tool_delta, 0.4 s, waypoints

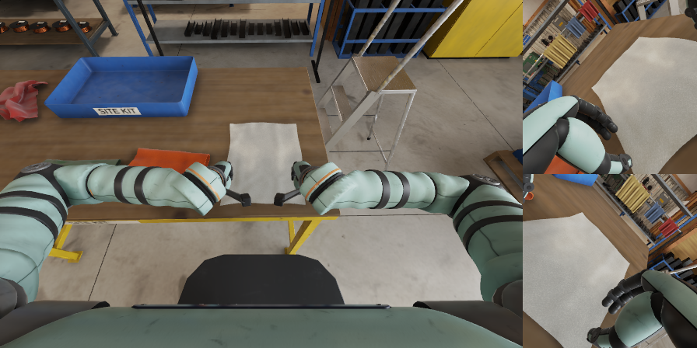R 94 479 256, -3 100 2, 0 -2 100, 30, tips 13 18 105, 18 60 105, 4 60 105. L -90 479 256, 2 100 2, 0 2 -100, 30, tips 13 -18 104, 17 -61 105, 4 -61 106. Base. Head 0 55. Camera 557, 0 86 52, 100 0 0

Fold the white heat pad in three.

R497500526501499500499t500500499 L503498526500500500499t500501501i500500500 B500500500
